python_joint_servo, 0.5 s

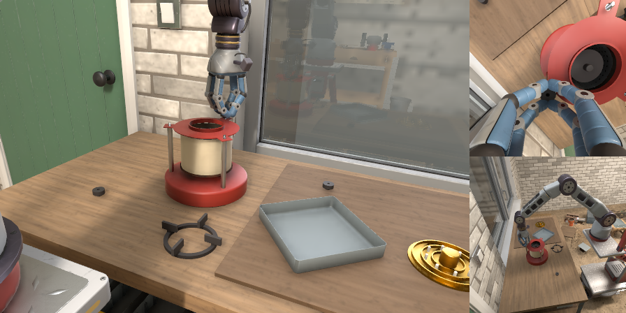R joints 1 46 82 0 52 -148, 871 -10 184, 0 0 -100, -84 54 0, 0, tips 19 -5 146, 18 7 147, -18 6 145, -18 -6 147. Torso joints 522. Camera 119 -330 402, 86 33 -39, 38 -93 4
arm.servo_j([0.017, 0.794, 1.429, 0.006, 0.915, -2.590])
arm.gripper.move(0.000)
arm.move_thumb(0.019, -0.005, 0.146)
arm.move_index(0.018, 0.007, 0.147)
arm.move_middle(-0.018, 0.006, 0.145)
arm.move_ring(-0.018, -0.006, 0.147)
torso.move(0.522)

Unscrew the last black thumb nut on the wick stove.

arm.servo_j([0.016, 0.791, 1.433, 0.004, 0.909, -2.916])
arm.gripper.move(0.018)
arm.move_thumb(0.018, -0.016, 0.147)
arm.move_index(0.018, 0.016, 0.147)
arm.move_middle(-0.018, 0.016, 0.147)
arm.move_ring(-0.018, -0.017, 0.147)
